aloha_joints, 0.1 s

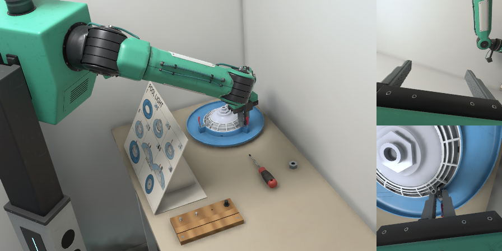R joints 49 46 -76 69 69 -65 147, 609 -405 48, 0 0 -100, 84 -54 0, 13. L joints -13 6 -31 129 69 -23 28, 413 -59 407, 57 -78 27, 14 -23 -96, 110. Torso joints 897. Base. Camera -864 -1083 1202, 69 44 -58, 47 -88 -10
[-0.229, 0.106, -0.548, 2.255, 1.198, -0.403, 0.497, 1.00, 0.859, 0.796, -1.326, 1.198, 1.201, -1.142, 2.567, 0.12, 0.897, 0.000, 0.000, 0.000]

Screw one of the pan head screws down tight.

[-0.228, 0.109, -0.549, 2.254, 1.202, -0.401, 0.494, 1.00, 0.884, 0.803, -1.374, 1.204, 1.224, -1.125, 2.159, 0.12, 0.898, 0.000, 0.000, 0.000]
